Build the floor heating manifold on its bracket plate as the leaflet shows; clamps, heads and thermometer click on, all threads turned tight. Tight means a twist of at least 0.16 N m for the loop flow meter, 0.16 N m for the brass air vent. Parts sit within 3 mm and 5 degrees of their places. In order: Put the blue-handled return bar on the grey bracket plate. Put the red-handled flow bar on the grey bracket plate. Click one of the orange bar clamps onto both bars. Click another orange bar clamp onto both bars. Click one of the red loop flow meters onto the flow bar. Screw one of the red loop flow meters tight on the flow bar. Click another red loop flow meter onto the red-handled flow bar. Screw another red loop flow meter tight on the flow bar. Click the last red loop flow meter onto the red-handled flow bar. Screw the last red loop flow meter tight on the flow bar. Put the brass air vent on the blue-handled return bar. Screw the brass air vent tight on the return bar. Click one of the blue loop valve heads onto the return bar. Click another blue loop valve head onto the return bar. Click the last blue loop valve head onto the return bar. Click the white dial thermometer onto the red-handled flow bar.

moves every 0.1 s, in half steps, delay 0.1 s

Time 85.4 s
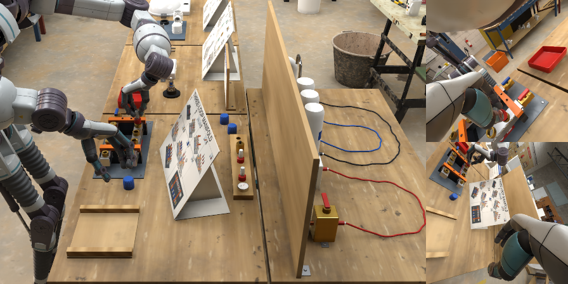C535 R433714527538588471555504583052t521522653i530594655m506594655e294636502 L422766687501600498594499465004t523456653i529432654m506431655e412695778

hold
hold
L500500500500500500500
hold
L500500500
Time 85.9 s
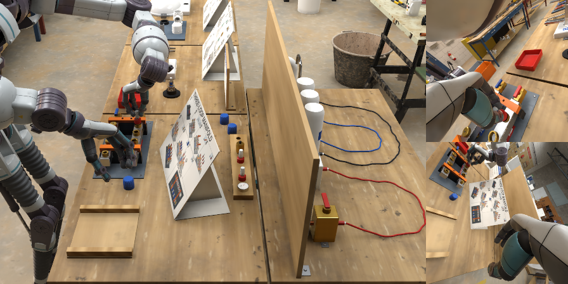C535 R433714527538588471555504583052t521522653i530594655m506594655e294636502 L422766687501600499587499450004t522456653i529431654m506431655e414694774

hold
Lt497493498i500503499m500503499
L499502498500498500500t499497499i500501499m500501499e503492501
L499502498500496500500t500501500i500499500m500499500e504486500
L499502498500496500500e503488501
L499502498500496500500t500501500i500499500m500499500
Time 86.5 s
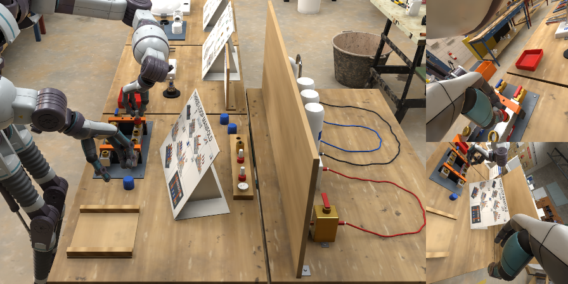C535 R433714527538588471555504583052t521522653i530594655m506594655e294636502 L422766687501600500587499451006t523457653i530431654m506430655e415693774

L500500500500494500500i500499500m500499500
L500500500500490500500t500502500i500497500m500497500
L498500501500458500500t499506500i500491500m500491500
L497500502498422501500t499509500i500487500m500488500
L496500505498402501500t499511500i500486500m500489500e451516573
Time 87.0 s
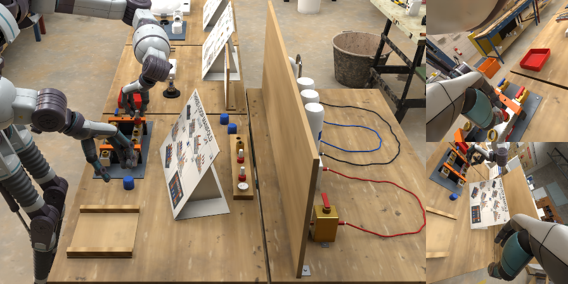C535 R433714526538588471555503583052t521522653i530594655m506594655e294636502 L422766687501600500594499465014t522460653i530426654m506426655e413693777

L498500504498396501500i500492500m500493500
L498502504497394499500t500504500e436510587
L496506500497396499500t500501500
L496504500496396500500
L497502499496396500500e420500583
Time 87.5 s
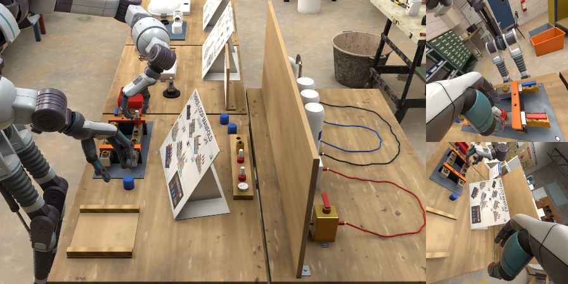C535 R433714527538588471555503583052t521522653i530594655m506594655e294636502 L421766687501600502584498555036t521471653i530414654m506414655e399697796

L496504500494402499500
L497504499496410498500
L496506498496416498500
L498504497496422498500
L498504497496428498500
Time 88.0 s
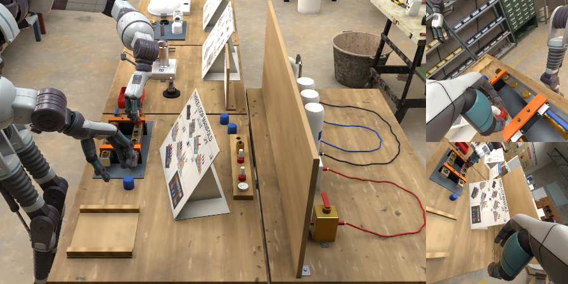C535 R433714527538588471555503583052t521522653i530594655m506594655e294636502 L420768687500600502512498599036t521471653i530414654m506414655e381697813

L498506497496430498500
L498506497496428498500
L499506498499428498500
L499508498499424498500e475554490
L500508496501418497500
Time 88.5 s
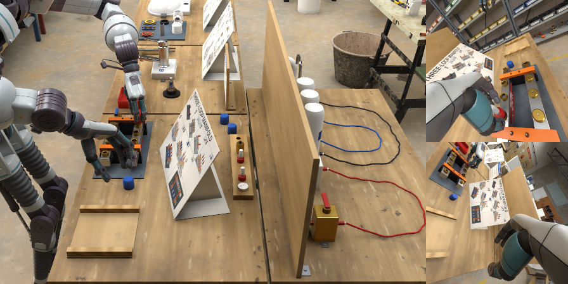C535 R433714527538588471555503583052t521522653i530594655m506594655e294636502 L420769686499600501448499585036t521471653i530414654m506414655e371704817

L501508494501412497500
L504510495501404497500
L502514496502398496500e511604415
L502514496502396496500e529594399
L502512496502412496500e532574404
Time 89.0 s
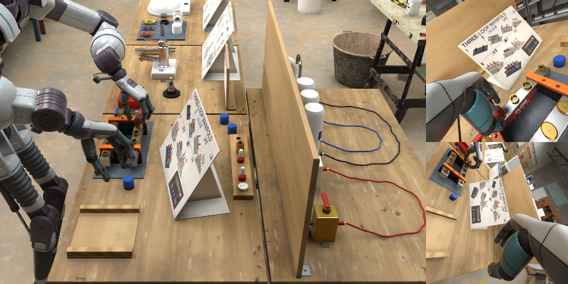C535 R433714527538588471555504583052t521522653i530594655m506594655e294636502 L420772685498600499402499518036t521471653i530414654m506414655e369726804

L501506497503450498500
hold
hold
hold
hold
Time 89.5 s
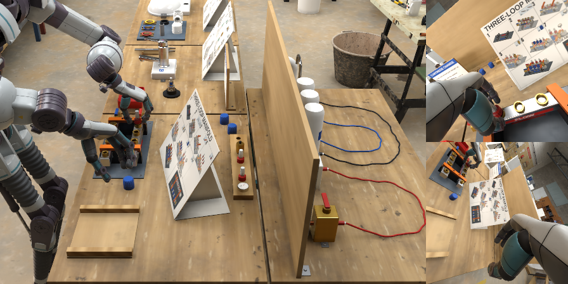C535 R433714527538588471555504583052t521522653i530594655m506594655e294636502 L421773685500600499403500478036t521471653i530414654m506414655e373736792

Lt500498500m500502500
Lt500495500i500503500m500505500
Lt500494500i500504500m500506500
L500500500t500495500m500506500
Lt500496500i500504501m500506500
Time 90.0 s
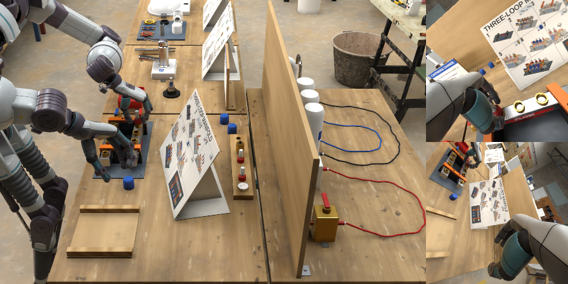C535 R433714527538588471555504583052t521522653i530594655m506594655e294636502 L421773685500600500403500478029t521466653i530416654m506418655e373736792

Lt500496500i500504500m500501499
Lt500496500i500505500
Lt499500500i500506500
Lt500498499i500502499m500503499
Lt501494498i500504498m500504499
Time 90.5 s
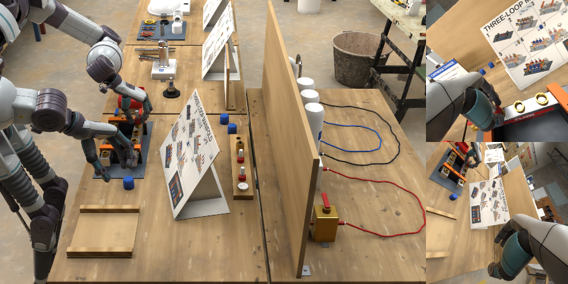C535 R433714527538588471555504583052t521522653i530594655m506594655e294636502 L421773685500600500403500478022t521462654i530421655m505420655e373736792

Lt501489497i500506498m501505499
Lt501491498
hold
hold
L498500501500544500500
L498500501502586499500e483416593
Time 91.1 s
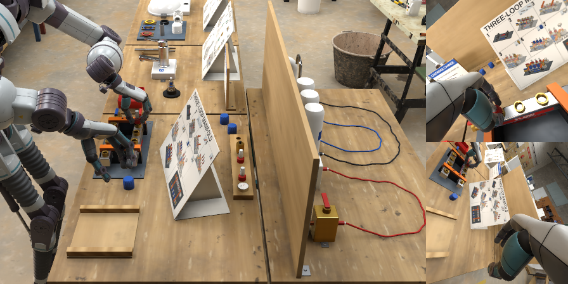C535 R433714527538588471555504583052t521522653i530594655m506594655e294636502 L421773685500600500402500481019t522461653i530422655m506421655e373736792

L496500505500604500500t501491497
L496500505498604501500t500489497i499506498m500504498
L497500507497598502500e490404570
L499500506497590502500i500507498
L500500504498582504500t500491498m500505499
